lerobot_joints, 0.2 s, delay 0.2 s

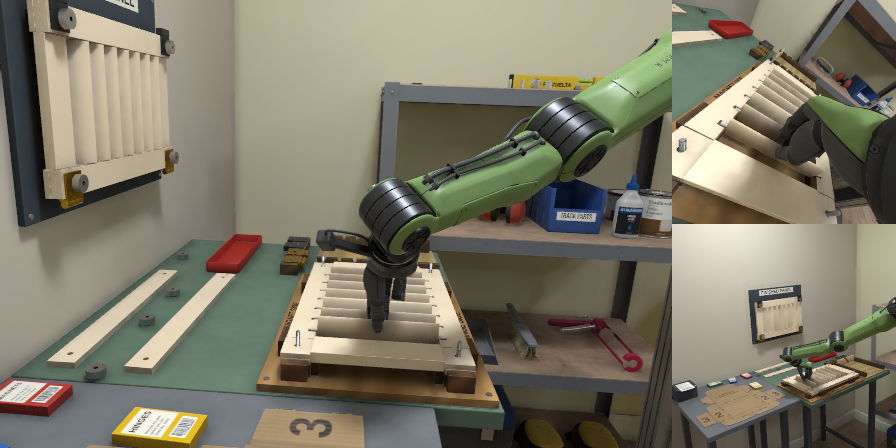R joints 39 44 27 -105 128, 330 -628 57, -10 -2 -99, -97 -21 10, 0, tips 15 39 124, 24 54 126, 7 55 125, -10 43 55. Torso joints 788. Base. Camera 1011 -474 364, -92 -30 -23, -32 95 4
{"j1.pos": 38.9, "j2.pos": 43.5, "j3.pos": 27.1, "j4.pos": -105.1, "j5.pos": 128.4, "grip.pos": 0, "thumb_x.pos": 15.0, "thumb_y.pos": 38.9, "thumb_z.pos": 124.3, "index_x.pos": 23.5, "index_y.pos": 53.5, "index_z.pos": 125.6, "middle_x.pos": 6.7, "middle_y.pos": 54.6, "middle_z.pos": 125.2, "ring_x.pos": -10.0, "ring_y.pos": 43.3, "ring_z.pos": 55.5, "t1.pos": 788.2, "forward.pos": 0.0, "left.pos": 0.0, "turn_left.pos": 0.0}

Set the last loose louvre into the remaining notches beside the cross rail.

{"j1.pos": 39.8, "j2.pos": 43.4, "j3.pos": 24.8, "j4.pos": -103.2, "j5.pos": 128.3, "grip.pos": 0, "thumb_x.pos": 17.5, "thumb_y.pos": 54.9, "thumb_z.pos": 118.3, "index_x.pos": 21.1, "index_y.pos": 42.5, "index_z.pos": 121.1, "middle_x.pos": 5.9, "middle_y.pos": 47.2, "middle_z.pos": 121.7, "ring_x.pos": -10.0, "ring_y.pos": 42.8, "ring_z.pos": 55.9, "t1.pos": 788.2, "forward.pos": 0.0, "left.pos": 0.0, "turn_left.pos": 0.0}
